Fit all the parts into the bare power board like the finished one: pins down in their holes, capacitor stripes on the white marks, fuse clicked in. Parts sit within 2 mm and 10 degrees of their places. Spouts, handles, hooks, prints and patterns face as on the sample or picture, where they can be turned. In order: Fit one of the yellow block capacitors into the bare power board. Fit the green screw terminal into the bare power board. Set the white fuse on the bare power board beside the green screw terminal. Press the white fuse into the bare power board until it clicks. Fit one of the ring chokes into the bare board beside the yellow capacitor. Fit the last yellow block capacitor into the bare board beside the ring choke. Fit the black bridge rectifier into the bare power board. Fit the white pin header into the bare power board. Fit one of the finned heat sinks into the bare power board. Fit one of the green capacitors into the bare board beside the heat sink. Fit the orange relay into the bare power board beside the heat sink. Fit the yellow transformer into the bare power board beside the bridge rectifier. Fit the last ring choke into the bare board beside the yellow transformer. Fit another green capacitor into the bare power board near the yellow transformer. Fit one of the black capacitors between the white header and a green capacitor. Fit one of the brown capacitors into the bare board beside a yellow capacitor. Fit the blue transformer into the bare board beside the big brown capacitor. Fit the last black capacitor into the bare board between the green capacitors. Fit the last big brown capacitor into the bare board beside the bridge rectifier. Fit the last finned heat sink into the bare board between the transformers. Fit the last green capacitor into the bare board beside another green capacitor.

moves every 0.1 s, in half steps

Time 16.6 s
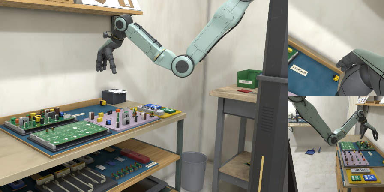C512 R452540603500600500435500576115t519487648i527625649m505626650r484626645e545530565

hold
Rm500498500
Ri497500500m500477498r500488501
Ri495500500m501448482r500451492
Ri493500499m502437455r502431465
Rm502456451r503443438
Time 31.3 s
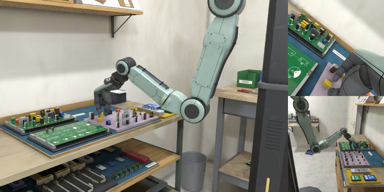C512 R453585564495600504426494567009t520536649i521576650m508552590r487548580e551567512

hold
hold
R494506501
R488514503
R484524505500498500500
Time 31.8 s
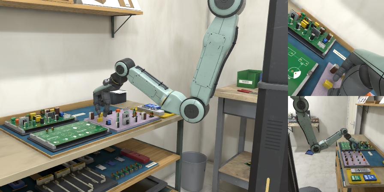C512 R451587564496600504426494567009t520536649i521576650m508552590r487548580e550567512

R486530505
R492526503
R498518500t500502500i500499500
R500510500t500505500i500496500
Rt500505500i500496500
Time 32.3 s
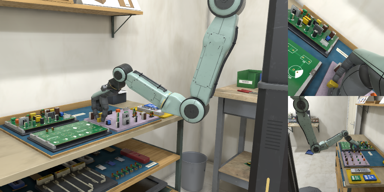C512 R449593565496600504426494567006t520538649i521575650m508552590r487548580e550567512

R500502500t499505500i500495500
Rt500504500i501495500
Rt500504500i501495500
Rt500502499i500498499r500500499
Rt501505498i501495498m500500498r500500498
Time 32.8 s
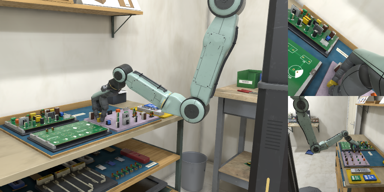C512 R449593565495600504426494567000t519542649i522570651m508552590r487548580e550567512

Rt501509497i501491497m500499496r500500496
Rt501510497
Ri501491497m500500496r500500496
R500498500t501510497m500500496r500500497
R500490500m500500496r500500497
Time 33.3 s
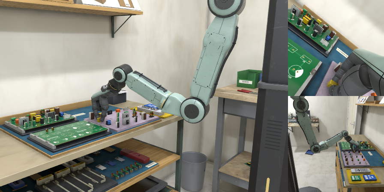C512 R449593565496600504426494567000t519543648i522569650m508552584r487549574e550567512

R498478498m500500496r500500497
R489464491
R476456478500502500500m500500496r500501497
R458466458
R441482442500504500500m500501497r500501497
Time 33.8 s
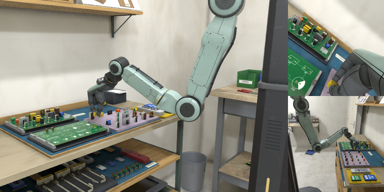C512 R444584560495600504426494567000t519543648i522569650m508552578r487549570e544565512

R430494433
R426498431498504500500t502510497m500501498r500501498
R426500429498504500500
R428498429500504500500m500501499r499502499
R430498431500504500500
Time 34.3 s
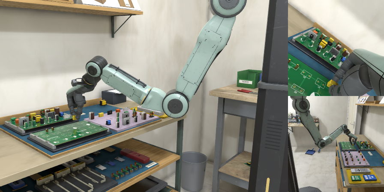C512 R426584543496600504429494570000t519543648i522569650m508554576r487551567e530560508

R435500438500504500500
R452500453
R471498471
R487498487
hold
